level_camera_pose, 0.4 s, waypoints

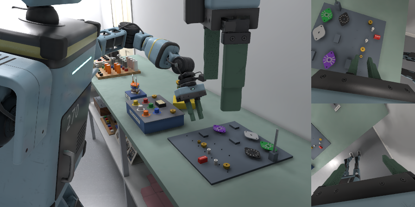R 78 107 325, 0 100 0, -2 0 -100, 110. L 140 432 915, 21 87 -45, -91 0 -42, 25. Base. Camera 547, -2 37 93, 100 4 0
R519527331500600500498500400110 L535608479521587455409500458025 B500500500

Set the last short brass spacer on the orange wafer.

L537624475520586454408500461025
